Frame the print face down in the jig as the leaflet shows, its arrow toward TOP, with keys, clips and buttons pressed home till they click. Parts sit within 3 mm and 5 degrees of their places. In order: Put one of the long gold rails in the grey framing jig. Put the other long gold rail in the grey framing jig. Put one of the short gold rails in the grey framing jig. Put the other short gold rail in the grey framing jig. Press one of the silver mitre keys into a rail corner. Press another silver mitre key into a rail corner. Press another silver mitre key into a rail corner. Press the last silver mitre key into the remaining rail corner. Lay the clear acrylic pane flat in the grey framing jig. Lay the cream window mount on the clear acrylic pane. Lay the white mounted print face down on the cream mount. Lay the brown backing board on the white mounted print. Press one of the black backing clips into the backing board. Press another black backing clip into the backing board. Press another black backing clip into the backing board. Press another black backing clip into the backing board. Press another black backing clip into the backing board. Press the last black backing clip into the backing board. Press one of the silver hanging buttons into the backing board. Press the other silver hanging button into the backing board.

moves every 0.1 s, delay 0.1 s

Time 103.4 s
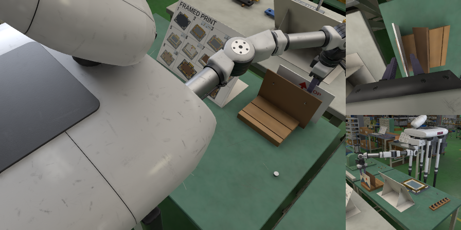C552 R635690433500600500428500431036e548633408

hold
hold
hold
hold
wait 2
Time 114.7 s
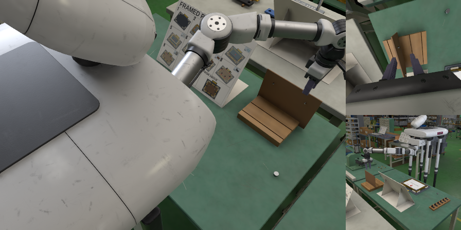C552 R622678419500600500428500430036e532621419

hold
R499507510
R498515520
R498522522
R499524516
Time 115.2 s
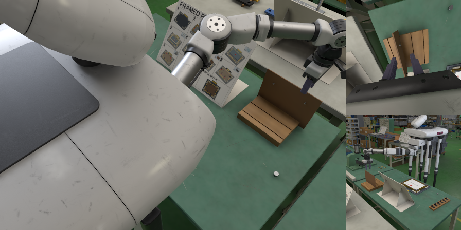C552 R621680423500600500428500430036e532622419

R499521508
R499518502
R500511501
hold
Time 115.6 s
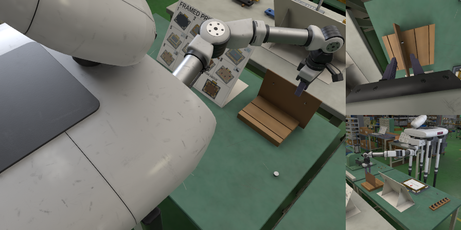C552 R621689427500600500428500430036e531627421

R500500500
R500500499500501500464
hold
R500500500
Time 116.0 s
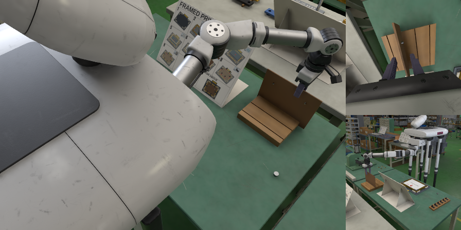C552 R621690427500600500428500430036e531628421

hold
hold
hold
hold
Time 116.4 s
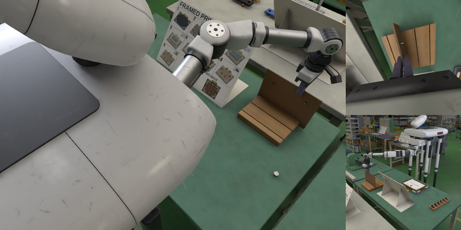C552 R621690427500600500428500431004e531628421

hold
R500493500
R500486500
R500482500
R498482499
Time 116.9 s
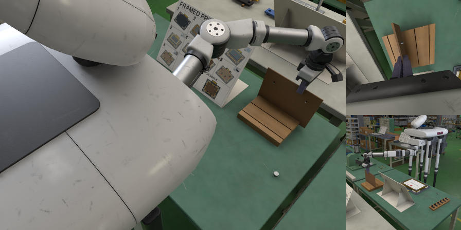C552 R621688427500600500428500431003e531626420

R487482496498499502500
R471483492495499505500
R453489487492499508500
R440495484490499511500
